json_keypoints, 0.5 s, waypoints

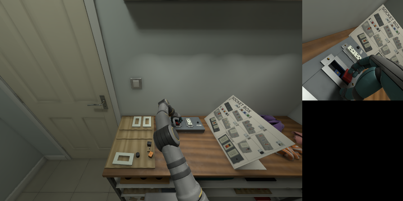R 596 -41 77, 0 -2 -100, 0 -100 2, 36, tips 13 15 104, 20 63 105, 5 63 104. Base. Camera 26 159 677, 83 0 -56, 0 -100 0
{"arm": {"points": [595.6, -37.9, 197.4, 595.6, -12.7, 76.7, 595.8, -68.8, 78.1], "thumb": [13.2, 14.6, 104.5], "index": [20.0, 63.1, 105.0], "middle": [5.5, 63.4, 104.3]}, "base": [0.0, 0.0, 0.000]}

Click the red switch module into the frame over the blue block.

{"arm": {"points": [608.3, -55.4, 202.4, 595.7, -24.8, 82.9, 596.5, -86.6, 83.0], "thumb": [13.3, 14.6, 104.5], "index": [19.9, 63.6, 105.7], "middle": [5.8, 71.7, 107.5]}, "base": [0.0, 0.1, 0.000]}
